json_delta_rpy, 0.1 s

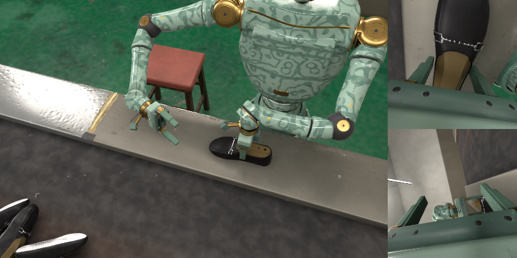R 489 -314 920, 43 90 -8, -2 -8 -100, 110. L 399 -74 802, 1 -1 -100, -100 -1 -1, 73. Camera 1161 46 2015, -53 -23 -82, -33 94 -5

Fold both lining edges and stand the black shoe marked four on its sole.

{"right": {"position": {"x": 0.0, "y": -0.1, "z": 0.0}}, "left": {"position": {"x": -0.1, "y": -0.2, "z": -2.7}, "grip": 0.64}}
